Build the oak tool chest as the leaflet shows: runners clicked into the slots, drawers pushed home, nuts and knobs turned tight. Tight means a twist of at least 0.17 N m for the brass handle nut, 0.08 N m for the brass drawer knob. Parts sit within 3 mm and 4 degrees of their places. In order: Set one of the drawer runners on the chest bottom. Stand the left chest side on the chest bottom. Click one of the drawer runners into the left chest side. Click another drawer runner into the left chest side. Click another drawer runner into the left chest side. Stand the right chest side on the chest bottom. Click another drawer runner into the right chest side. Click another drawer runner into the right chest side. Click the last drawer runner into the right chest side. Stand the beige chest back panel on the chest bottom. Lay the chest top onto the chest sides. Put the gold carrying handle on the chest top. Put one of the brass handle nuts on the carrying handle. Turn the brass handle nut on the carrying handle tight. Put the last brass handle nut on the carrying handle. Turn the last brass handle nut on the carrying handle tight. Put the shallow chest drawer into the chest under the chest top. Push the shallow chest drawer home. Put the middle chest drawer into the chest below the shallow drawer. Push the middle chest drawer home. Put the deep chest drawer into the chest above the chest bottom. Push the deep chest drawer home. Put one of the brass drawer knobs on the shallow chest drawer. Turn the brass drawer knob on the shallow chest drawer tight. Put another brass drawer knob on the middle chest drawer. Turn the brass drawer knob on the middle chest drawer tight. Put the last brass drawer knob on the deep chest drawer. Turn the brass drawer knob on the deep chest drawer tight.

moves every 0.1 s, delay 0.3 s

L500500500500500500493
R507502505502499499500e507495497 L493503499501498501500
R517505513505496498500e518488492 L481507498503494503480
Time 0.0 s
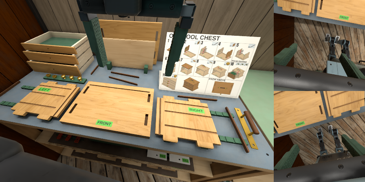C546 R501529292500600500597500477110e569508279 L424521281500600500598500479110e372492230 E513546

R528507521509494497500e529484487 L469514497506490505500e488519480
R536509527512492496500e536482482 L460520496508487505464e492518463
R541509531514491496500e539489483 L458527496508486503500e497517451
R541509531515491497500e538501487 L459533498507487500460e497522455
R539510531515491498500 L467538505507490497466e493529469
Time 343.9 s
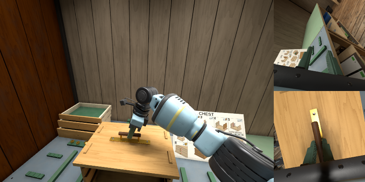C519 R494591351467594502511502599015e562560295 L550626285596525510479593471036e422606296 E510519

hold
hold
hold
hold
R500500500500500500519
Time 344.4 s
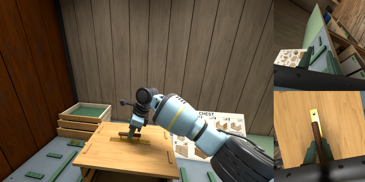C519 R494590351467594503511501599015e562559295 L549625285596525510479593471036e422606296 E510519

hold
hold
hold
hold
hold
R504491499 L494500502497500504500
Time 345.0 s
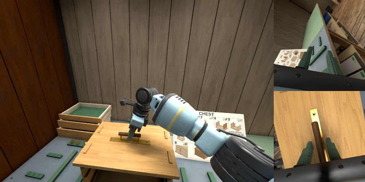C519 R494590351467594503511501599034e562559295 L550625285596525510479593471036e422606296 E510519

R508480499 L487501504494499507500
R511471500502501500500 L481501507492499510500
R513469501503503500500 L476502507490499513500
R517470504506506501500 L473499508489498514500
R521474506508508501500 L470499508489498515500
R520481506508507501500 L468498507489498515500
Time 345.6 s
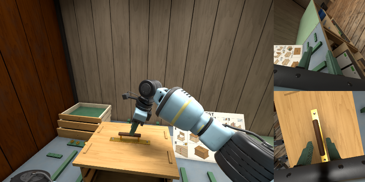C519 R498581351467594505513499599034e564556295 L543626287593537509469587461036e419598301 E510519

R515486505506505500500 L465496507489497514500
R507492503503503500500 L462494506490497514500
L460493506490498515503
L458492506490498515500e486435496
L456490506490497515500e486433490
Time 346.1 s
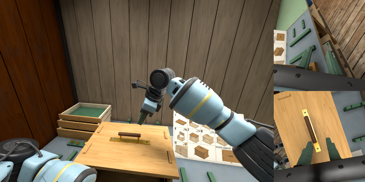C519 R507570354467592520524488596034e574552294 L525624291579561503452566443036e411573308 E510519

L454489506491496515500e487436485
L454490506492496514500e482451481
L453488507492496514500e470478477
L451486507492496514500e458502473
L448487506492497514500e459509471
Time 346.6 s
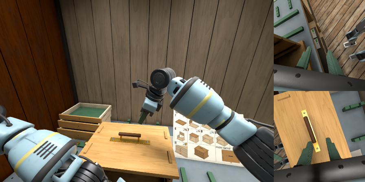C519 R507570354467592520524488596034e575552294 L501619294561579495442540429039e402541305 E510519

L448486506493497514503e465509471
L449486507494496514500e469509472
L448488509494496514500e475505474
L448488512495496513500e480500475
L448489513496495513500
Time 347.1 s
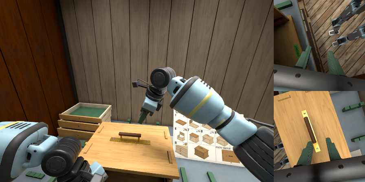C519 R507570354467592521524487596034e575552295 L474611297540590486441514420042e382538290 E510519

L448492516497495514500e483509480
L448494518497495514503e488511485
L450499523498495514500e492507490
L452503528500495514500e496503495
L459511533502494513500e502500503
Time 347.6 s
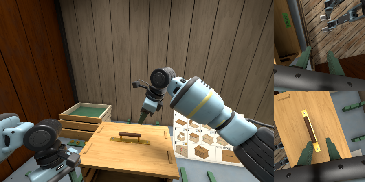C519 R507570354467592520524487596034e575552294 L446605303520596480448493415042e370541276 E510519

L467518538504494512500e506501510
L477525541505496509500e510505517
L487532543506496507500
L495535543508497505500
L501535543510498503500
